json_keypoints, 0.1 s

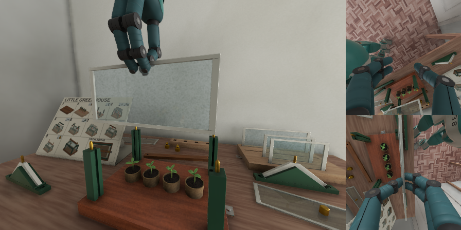R 400 -61 304, -6 7 -100, -75 66 9, 0, tips 0 -7 143, 12 8 145, -12 8 145. L 315 255 311, 0 0 -100, 97 26 0, 45, tips 0 32 146, 12 -31 147, -12 -31 147. Base. Head -22 8. Camera 194 -34 248, 92 -37 -14, -37 -93 0
{"right": {"points": [406.9, -70.1, 423.0, 407.0, -68.0, 302.6, 392.1, -54.8, 304.5], "thumb": [0.0, -6.9, 143.0], "index": [11.5, 7.5, 144.7], "middle": [-11.5, 7.5, 144.8]}, "left": {"points": [315.8, 255.0, 431.4, 346.7, 263.7, 311.3, 283.7, 247.1, 311.6], "thumb": [0.0, 31.5, 145.6], "index": [11.5, -30.6, 146.6], "middle": [-11.5, -30.9, 146.9]}, "base": [0.0, 0.0, 0.000], "head": [-0.382, 0.140]}

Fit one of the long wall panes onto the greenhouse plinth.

{"right": {"points": [406.8, -63.4, 400.4, 407.3, -60.5, 280.0, 391.8, -48.0, 281.9], "thumb": [0.0, 17.8, 127.2], "index": [11.5, -13.3, 133.8], "middle": [-11.5, -13.3, 133.9]}, "left": {"points": [315.9, 254.5, 431.7, 347.0, 263.2, 311.6, 283.7, 246.4, 311.9], "thumb": [0.0, 31.7, 145.6], "index": [11.5, -31.2, 146.6], "middle": [-11.5, -31.1, 146.9]}, "base": [0.1, 0.0, 0.000]}
